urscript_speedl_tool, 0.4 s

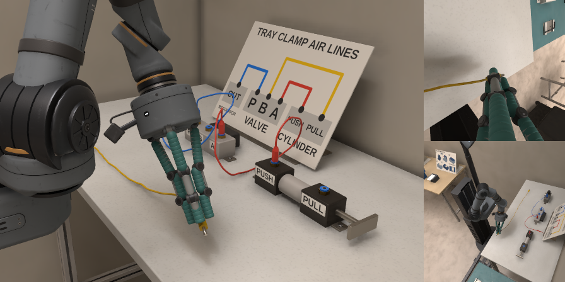R -20 396 640, 31 85 -42, 81 -47 -35, 16. Camera 1334, 0 39 92, 100 0 0

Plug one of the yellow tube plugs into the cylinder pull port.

speedl(in_tool([0.053, 0.076, -0.051, 0.10, 0.25, 0.67]), a=5)
rq_move(255)
